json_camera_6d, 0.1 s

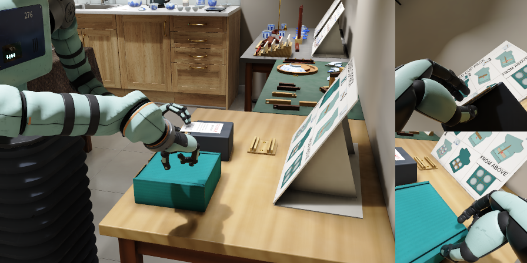R -38 69 921, -12 66 75, 96 -11 24, 25, tips 12 13 105, 13 66 105, 5 37 63. L -40 -17 1240, 80 56 -22, -45 80 40, 17, tips 13 -24 104, 18 -54 105, 3 -54 105. Base. Camera 521, -1 -93 -37
{"right": {"position": [-0.038, 0.069, 0.921], "rotation": [-0.239, -0.747, 0.620, 0.964, -0.106, 0.244], "gripper": 0.025, "thumb": [0.012, 0.013, 0.105], "index": [0.013, 0.066, 0.105], "middle": [0.005, 0.037, 0.063]}, "left": {"position": [-0.040, -0.017, 1.240], "rotation": [-0.403, 0.223, -0.887, -0.448, 0.798, 0.404], "gripper": 0.017, "thumb": [0.013, -0.024, 0.104], "index": [0.018, -0.054, 0.105], "middle": [0.003, -0.054, 0.105]}, "base": [0.000, 0.000, 0.000]}

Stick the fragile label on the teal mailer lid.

{"right": {"position": [-0.038, 0.069, 0.921], "rotation": [-0.239, -0.747, 0.620, 0.964, -0.107, 0.244], "gripper": 0.025, "thumb": [0.013, 0.013, 0.105], "index": [0.013, 0.065, 0.105], "middle": [0.005, 0.036, 0.062]}, "left": {"position": [-0.035, -0.015, 1.239], "rotation": [-0.403, 0.224, -0.888, -0.450, 0.796, 0.405], "gripper": 0.011, "thumb": [0.013, -0.028, 0.104], "index": [0.018, -0.050, 0.105], "middle": [0.003, -0.051, 0.105]}, "base": [0.000, 0.000, 0.000]}
